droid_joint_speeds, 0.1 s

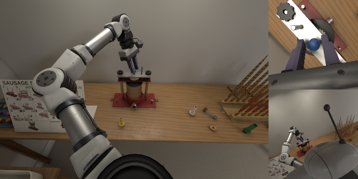R joints -49 102 77 83 61 102 80, 759 6 270, -16 -27 -95, -86 51 0, 31. Torso joints 601. Base. Camera 252 1 615, 71 1 -70, 1 -100 0

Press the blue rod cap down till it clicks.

[0.02, 0.05, -0.04, -0.07, -0.04, 0.06, 0.00, 0.72, 0.000, 0.000, 0.000, 0.00]
